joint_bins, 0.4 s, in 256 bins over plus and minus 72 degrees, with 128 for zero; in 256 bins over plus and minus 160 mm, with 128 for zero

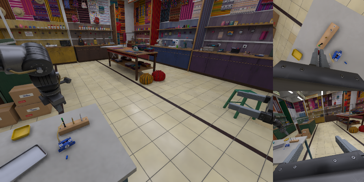R joints 3 69 37 129 -48 9 -88, 480 -381 288, 78 63 -7, 63 -78 5, 110. L joints 132 36 -128 95 -76 11 -74, 596 386 169, 29 21 -93, -54 -77 -34, 6. Torso joints 634. Base. Camera 142 -1 500, 89 -1 -46, -1 -100 0

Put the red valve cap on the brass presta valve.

128 128 128 128 128 128 128 255 122 92 108 124 123 125 172 0 129 128 128 128
